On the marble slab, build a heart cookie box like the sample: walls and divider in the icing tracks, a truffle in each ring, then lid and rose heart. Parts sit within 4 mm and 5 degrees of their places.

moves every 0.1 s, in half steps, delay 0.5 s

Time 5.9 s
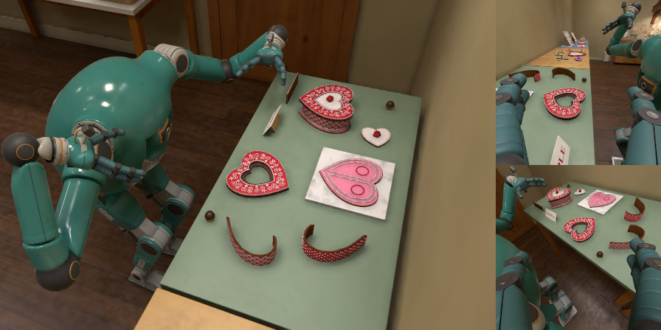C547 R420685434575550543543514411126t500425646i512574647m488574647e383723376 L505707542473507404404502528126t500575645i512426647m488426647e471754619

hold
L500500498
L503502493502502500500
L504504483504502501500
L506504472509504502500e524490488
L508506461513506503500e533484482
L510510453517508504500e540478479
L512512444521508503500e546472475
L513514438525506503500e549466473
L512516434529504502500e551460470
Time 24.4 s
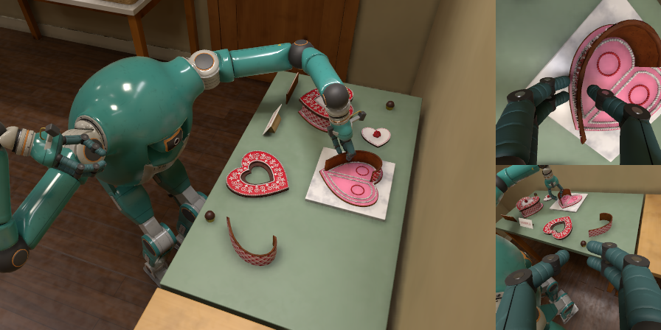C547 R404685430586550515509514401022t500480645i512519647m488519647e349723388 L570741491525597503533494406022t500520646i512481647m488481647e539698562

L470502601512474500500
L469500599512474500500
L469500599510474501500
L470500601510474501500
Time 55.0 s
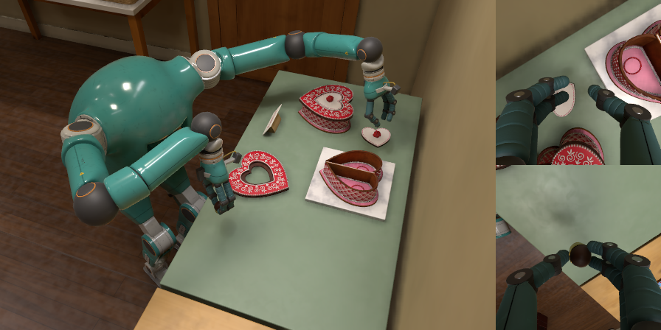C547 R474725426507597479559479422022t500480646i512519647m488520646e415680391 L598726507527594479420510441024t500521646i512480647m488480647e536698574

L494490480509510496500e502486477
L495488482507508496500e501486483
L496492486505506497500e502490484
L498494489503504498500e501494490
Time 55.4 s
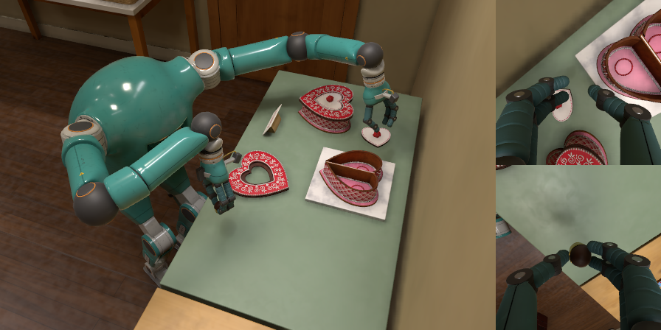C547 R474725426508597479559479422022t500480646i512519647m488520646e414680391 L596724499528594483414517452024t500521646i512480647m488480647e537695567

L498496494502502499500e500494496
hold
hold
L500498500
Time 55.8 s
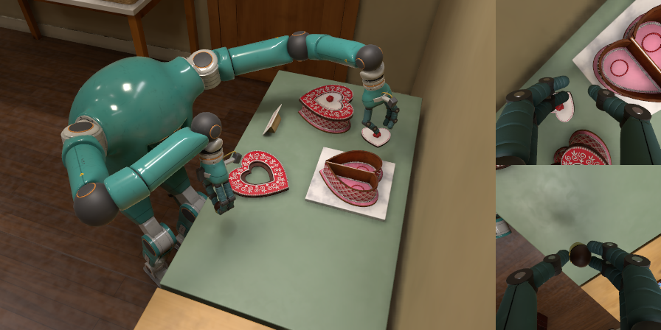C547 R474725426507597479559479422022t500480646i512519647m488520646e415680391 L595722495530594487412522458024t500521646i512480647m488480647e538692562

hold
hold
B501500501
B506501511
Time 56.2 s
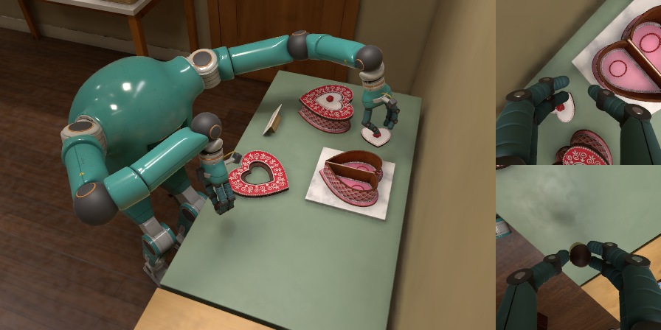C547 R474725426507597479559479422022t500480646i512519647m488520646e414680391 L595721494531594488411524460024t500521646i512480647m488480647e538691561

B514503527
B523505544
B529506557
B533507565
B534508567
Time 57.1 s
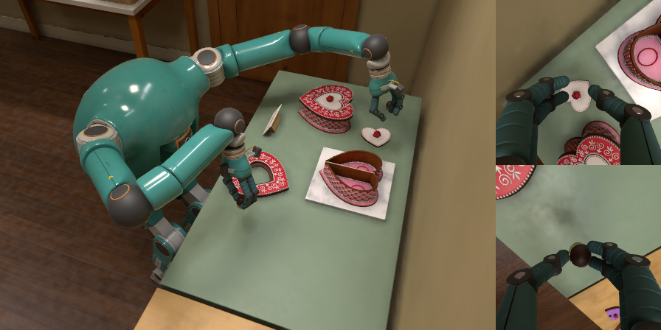C547 R497725432510597480570479431022t500480646i512519647m488520646e448680389 L606721517532594492418524448024t500521646i512480647m488480647e541691577

hold
hold
L498500500
hold
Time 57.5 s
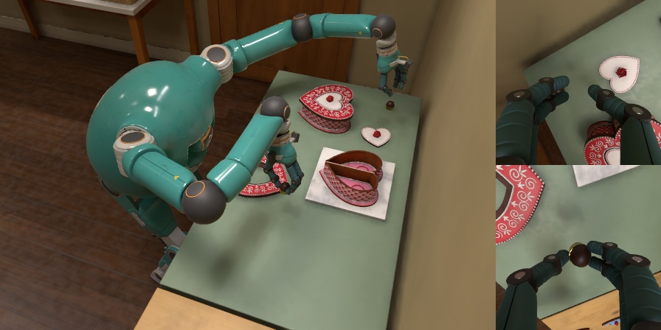C547 R521725443513598482580479444022t500480646i512519647m488520646e475680392 L616722544533594497428523435024t500521646i512480647m488480647e541691591

hold
hold
hold
R522502505500498500500 L504516509505510503500t500506500i500493500m500494500
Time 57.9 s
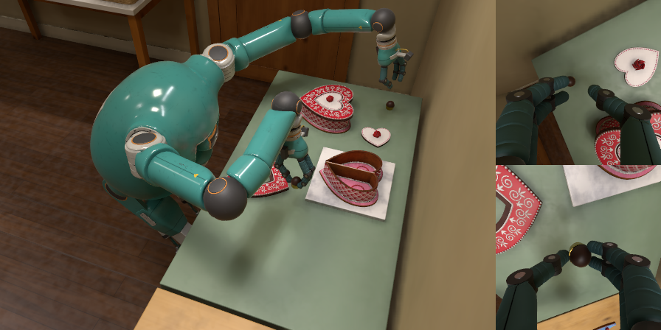C547 R526725447514597483582479447022t500480646i512519647m488520646e482680393 L617721551533594499430524433024t500521646i512480647m488480647e541690595

R546506512 L511534520512520507500
R572512520500496500500 L517552531517530510500
R590512524500494500500 L521562536522536513500i500498500
R599512526500492500500 L522568540524540515500
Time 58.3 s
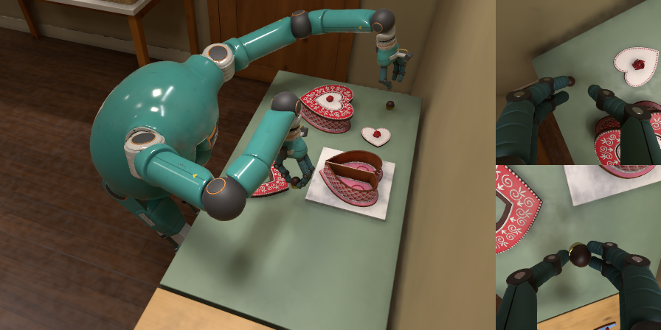C547 R526725447514597483582479447022t500480646i512519647m488520646e482680393 L617721551533594500430524433024t500521646i512480647m488480647e541691595

R602512526500492498500 L521566536522540513500
R604514525498492499500 L517552531517532510500
R603514527498492499500 L511538522512522507500
R600514526500492498500 L505520513507510503500
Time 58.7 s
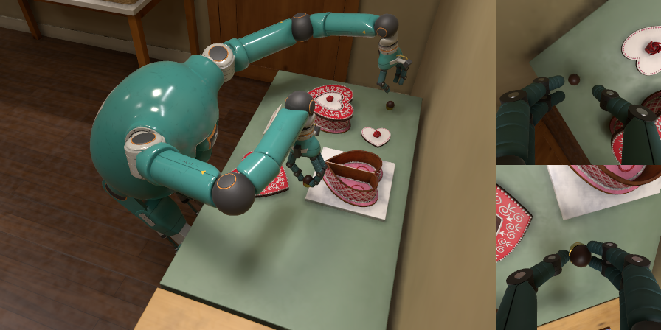C547 R540727450514598483584479449022t500480646i512519647m488520646e490682401 L620731557526596504416525451036t500527646i512474647m488474647e542693593

R589518522500494498500
R561528517499496496500 L500498500500500500500
R533532509
R513524501500498498500
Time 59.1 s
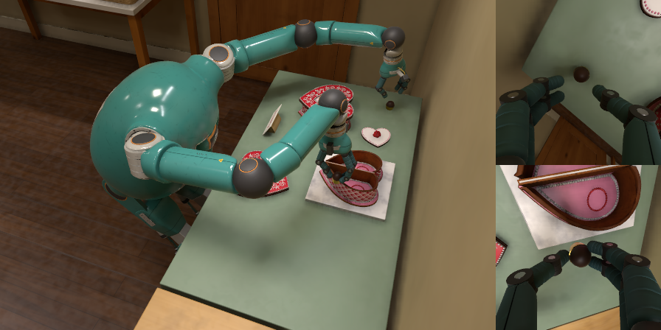C547 R560729455514598484586480453022t500480646i512519647m488520646e497684412 L623742563520597510406522474036t500527646i512474647m488474647e544697590

hold
hold
hold
hold
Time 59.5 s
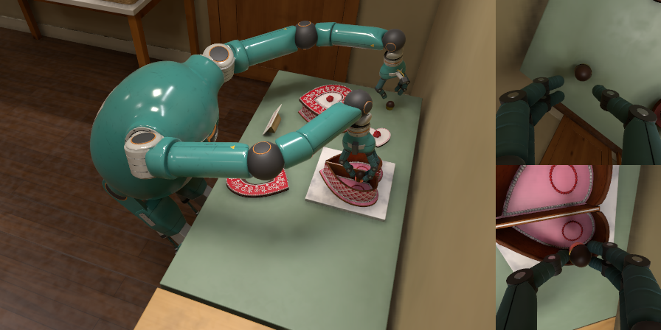C547 R576734460516597484588479457022t500481646i512519647m488520646e505688428 L623744565519597512405522477036t500527646i512474647m488474647e544697589

hold
R497510505505498497500 L501514496
R496524509509496496500 L504530491502502500500
R497534507 L504540491
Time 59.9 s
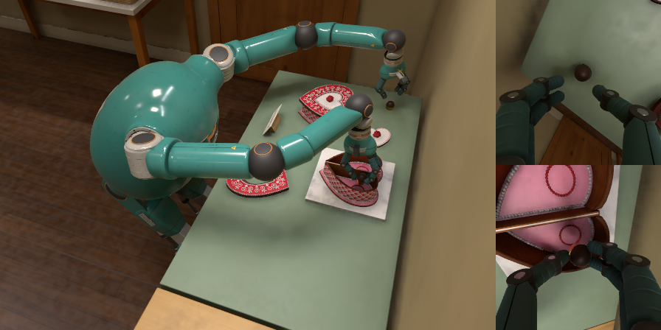C547 R577736459516597484588478457022t500481646i512519647m488520646e505689429 L623744564519597512405522477036t500527646i512474647m488474647e544697589

R499540504 L501542496
R499540502 L500540500
R498534500 L500532500
R500520500 L500518500
hold
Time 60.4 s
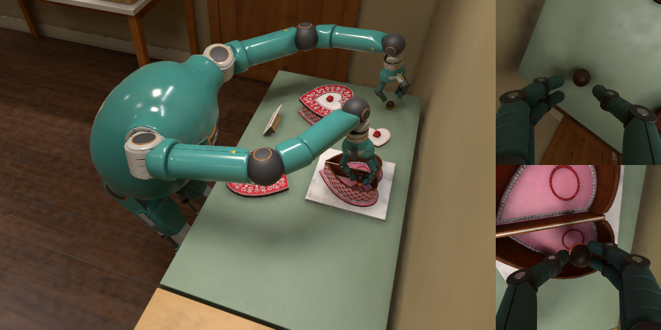C547 R576740461518598488588478458022t500481646i512519647m488520646e505692426 L624749563520597512405522478036t500527646i512474647m488474647e545700588

hold
hold
hold
hold
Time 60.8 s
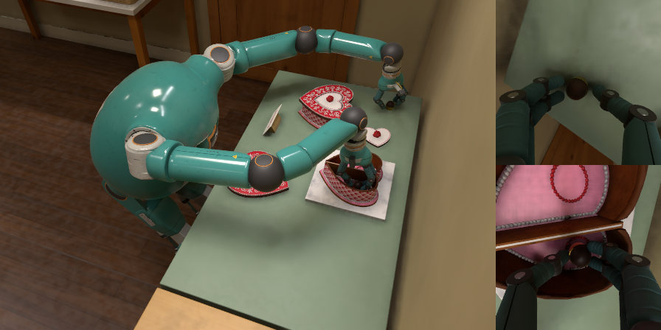C547 R576747461518598488588478458022t500481646i512519647m488520646e505695425 L624756563520597512405522478036t500527646i512474647m488474647e545702589

hold
L498498500
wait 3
Rt500503499i500498500m500498500 Lt500494500i500506500m500506500
Rt500499500i500499500m500499500
Rt500498500i500501500m500501500 Lt500494500i500506500m500506500
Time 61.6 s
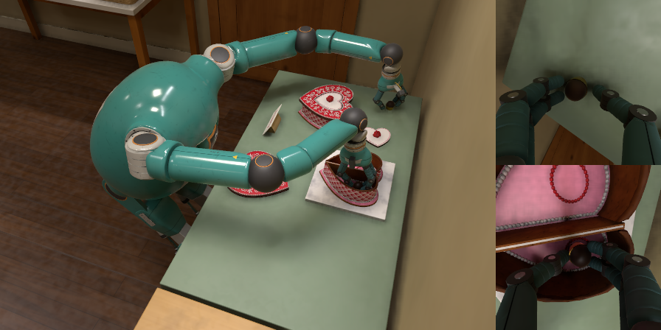C547 R576747461518598488588478458022t500481646i512519647m488520646e505695425 L624755563520597512405522478036t500527646i512474647m488474647e544702589

Rt500497500i500503500m500503500 Lt500494500i500506500m500506500
Rt500497500i500504500m500504500 Lt500494500i500506500m500507500
Rt500497500 Lt500498499i500501499m500503499
Rm500501500 Lt500495498i500503499m500505498
Lt500493497i500504498
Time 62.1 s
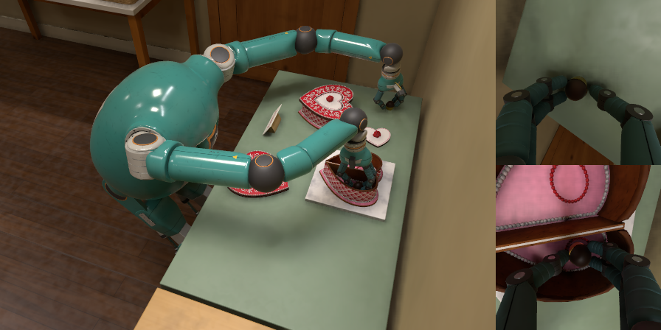C547 R576747461518598488588478458023t500479646i512520647m488520647e505695425 L624755563520597512405522478027t500522646i512478647m488479647e544702589

R500488500 L500488498m500506498
R500466500 L499466496i500504499
R498438500 L489450478500504500500
R494416499500500502500 L474448449500508500500
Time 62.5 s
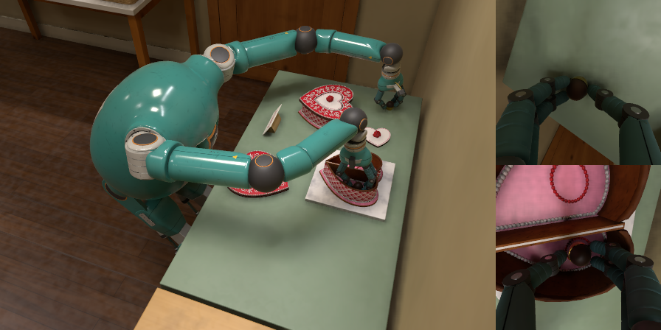C547 R576747461518598488588478458031t500476646i512523647m488524647e505695425 L624755563520597512405522478022t500520646i512481647m488481647e544702589

R472420504503502503500 L462454423500512500500
R439448512505504505500 L456464408500516500500
R414484518505504505500 L453474402500518502500
R403512523506504507500 L453476402500518502500
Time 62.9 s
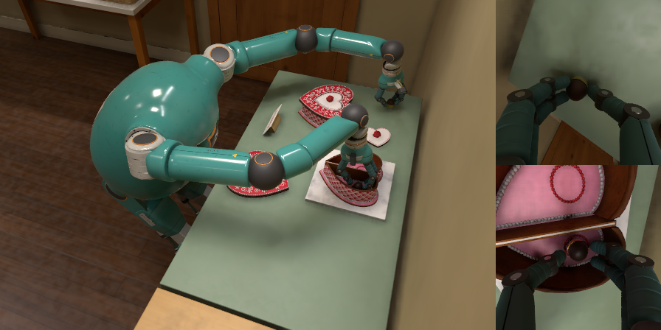C547 R576740461518598488588478458031t500475646i512524647m488524647e505692426 L623749561520597512405522479021t500519646i512482647m488481647e545700589

R399528524504504509500 L453478402499518502500
R399534524506504509500e482510459 L453476402498518500500
R399534524506504509500 L453476402500516500500
R398534522506504509500 L453474402500516500500
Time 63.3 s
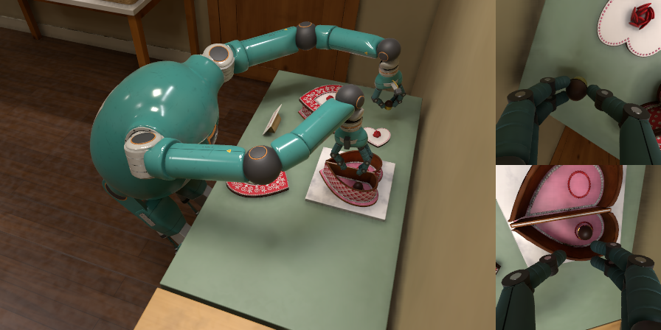C547 R567729463516598490588481456031t500475646i512524647m488524647e503686423 L615742546521597510403522488021t500519646i512482647m488481647e545697587

R398532522506504509500 L453476402500518502500
R401534523506506509500 L453476404499518502500
R403532523506506509500 L453476404498518500500
R405530522506504509500 L453476404500516500500
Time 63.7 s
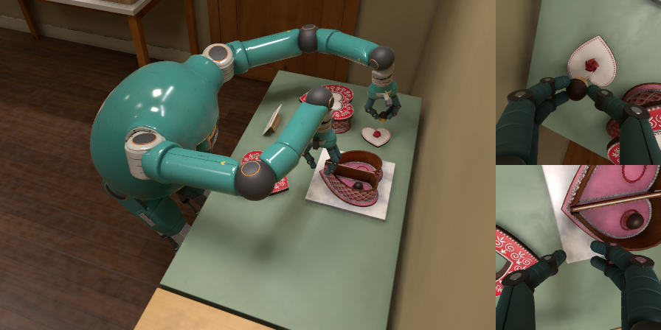C547 R546734468511599493587487453031t500475646i512524647m488524647e499687412 L605737525522597507402522501021t500519646i512482647m488481647e547696580

R418524519506502509500e495512489 L454488408500516500500
R438520514506502507500e496508491 L460512417500516500500e499500445
R463512509e497502497 L472534441500512500500
R484504504 L486540468
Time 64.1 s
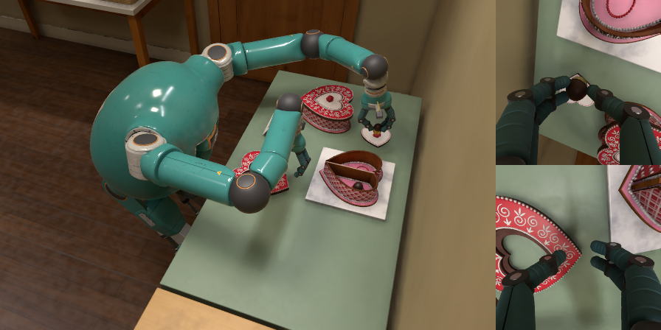C547 R521743474505600497586494449031t500475646i512524647m488524647e495692405 L593731501522597504403522515021t500519646i512482647m488481647e550694565

R496504501 L495540489
L500522498
hold
hold
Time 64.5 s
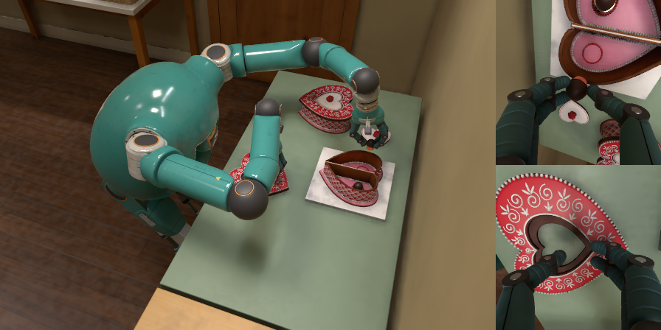C547 R508747477501600500585499448031t500475646i512524647m488524647e494693403 L585732484523597502406522525021t500519646i512482647m488481647e550693553

Rt500496500i500503500m500503500 L492512492500502502500
Rt500488500i500512500m500512500 L486526485501504504500
Rt500481500i500520500m500520500 L489538486
Rt500476500i500525500m500525500 L495544495
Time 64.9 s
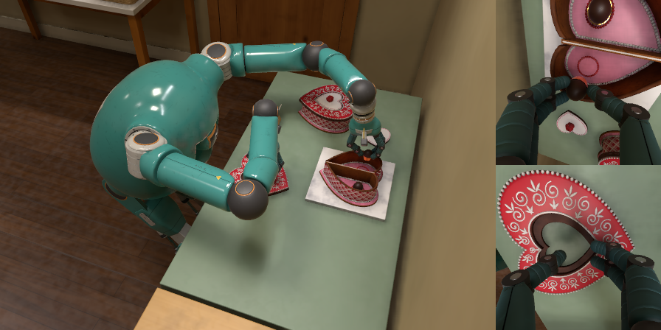C547 R507747477500600500585500448031t500475646i512524647m488524647e494694403 L584737482523597502406522526021t500519646i512482647m488481647e550695552

Rt500475499i500527499m500527499 L498546500
Rt500473499i500527499m500527499 L500542502
Rt500478500i500519500m500519500 L500526500
Rt500485500
Rt500494500i500507499m500508499
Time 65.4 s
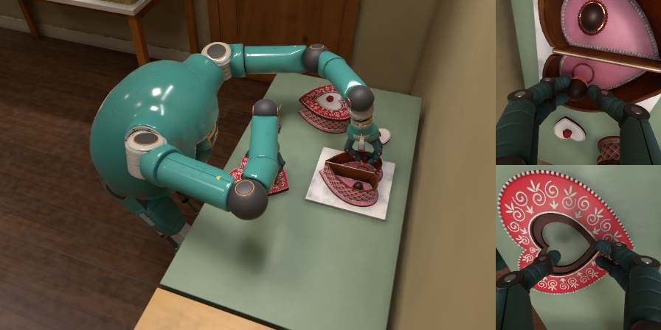C547 R507747477500600500585500448060t500461646i512538647m488538647e494694403 L582743480521598502406520527021t500519646i512482647m488481647e550699551

Rt500497499i500505499
Rt500499500m500503500
Rm500501500
Rt500495498i500505498m500505498
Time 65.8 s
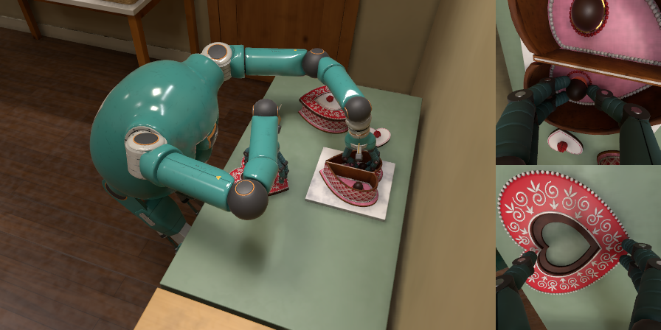C547 R507747477500600500585500448117t500432646i512567647m488566647e494694403 L582750480521598502406520527021t500519646i512482647m488481647e550702552

Rt500486492i500514493m500514493
Rt500478484i500523486m500522486
Rt500479483i500523485m500523485
Rt500486487i500516488m500516488
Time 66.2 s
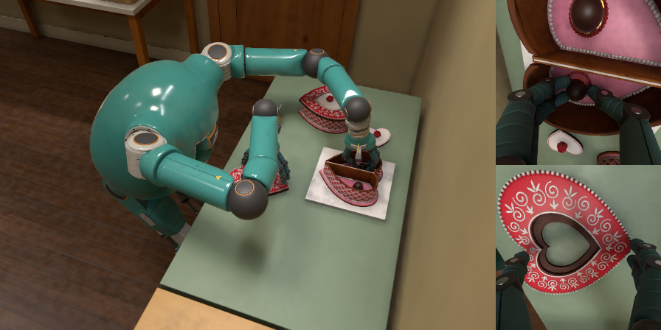C547 R507747477500600500585500448126t500425645i512574646m488574646e494694403 L582750480521598502406520527021t500519646i512482647m488481647e550702552

hold
hold
Ri500501499
R500504500 Lt500496499i500503499m500504499
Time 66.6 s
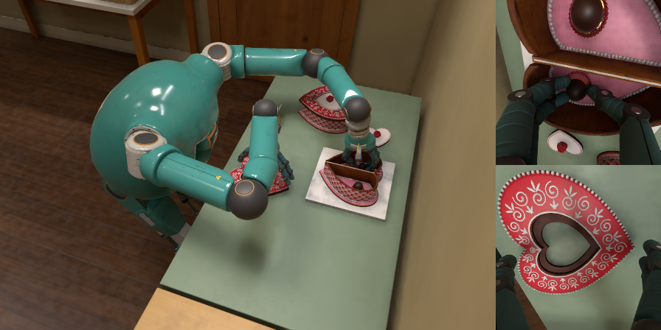C547 R507747477500600500585500448126t500408635i512591637m488591638e494694403 L582750480521598502406520527021t500519646i512482647m488481647e550702552

R498520499500504500500 Lt500499500i500501500m500501500
R494540499500506502500 Lt500501500i500499500m500499500
R494548499 L500500500t500502500i500497500m500498500
R498544500 Lt500503500i500496500m500497500
R500528500 Lt500504500i500495500m500496500
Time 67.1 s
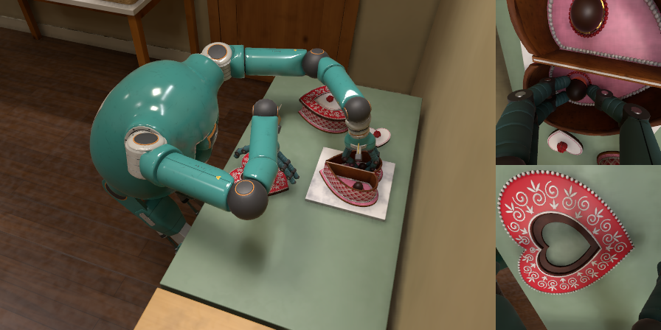C547 R507747477500600500585500448126t500399626i512602629m488602628e494694403 L582750480521598502406520527021t500519646i512482647m488481647e550702552

L502494500i500497500
L500476500
L500456500
L502430501t500500499m500500499
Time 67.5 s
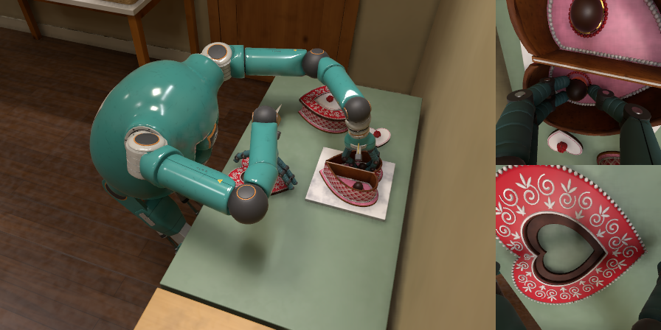C547 R506755477500600500584501445126t500399626i512602629m488602628e495700403 L582750480521598502406520527025t500522646i512480647m488480647e550702552

L504414507500494500500
L509424521496476501500
L516450535492458502500
L523484546490448502500e500480535
